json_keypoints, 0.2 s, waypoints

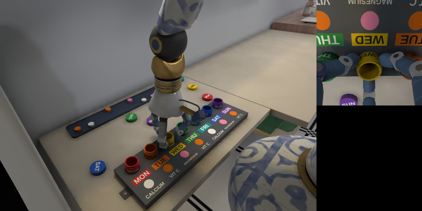R 405 80 37, 2 3 -100, 50 86 3, 30, tips 0 -24 146, 20 12 146, -19 11 147. Base. Camera 132 347 395, 62 -55 -56, -69 -72 -5
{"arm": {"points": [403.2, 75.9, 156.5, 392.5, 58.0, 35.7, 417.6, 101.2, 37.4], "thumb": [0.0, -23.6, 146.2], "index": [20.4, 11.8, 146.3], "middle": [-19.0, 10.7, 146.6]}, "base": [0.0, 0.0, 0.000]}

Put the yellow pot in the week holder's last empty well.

{"arm": {"points": [403.1, 75.9, 155.3, 392.0, 57.1, 34.4, 418.2, 102.2, 36.3], "thumb": [0.0, -25.2, 146.2], "index": [21.1, 12.1, 146.0], "middle": [-20.0, 11.7, 146.5]}, "base": [-0.1, -0.2, 0.000]}
